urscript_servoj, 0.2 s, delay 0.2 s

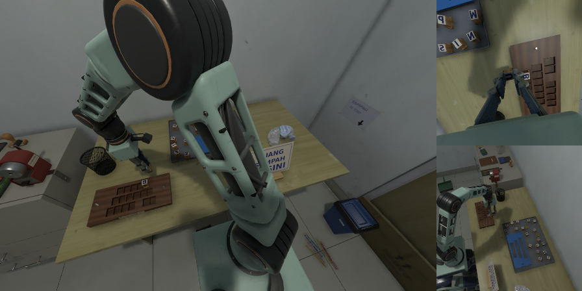R joints -34 24 13 103 -13 54 139, 392 307 96, 6 -8 -100, -100 -6 -5, 21. Torso joints 219. Base. Camera -6 113 602, 63 -18 -76, -28 -96 0
servoj([-0.5852, 0.4266, 0.2188, 1.8025, -0.2294, 0.9463, 2.4342])
rq_move(216)
set_torso([0.219])
set_base([0.000, 0.000, 0.0000])

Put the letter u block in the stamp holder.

servoj([-0.7174, 0.4494, 0.2360, 1.7788, -0.2496, 0.9637, 2.6466])
rq_move(255)
